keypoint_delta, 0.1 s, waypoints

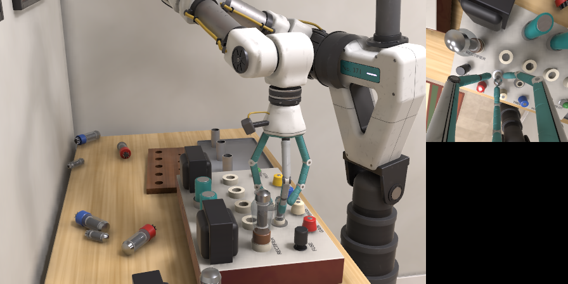R 130 456 902, 0 100 -3, 0 3 100, 33, tips 0 -22 199, 20 12 199, -20 12 199. Base. Camera 570, 0 34 94, 100 1 0

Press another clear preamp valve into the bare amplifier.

R481455517500501511500500491t500506498i493495498m507496498 B500500500
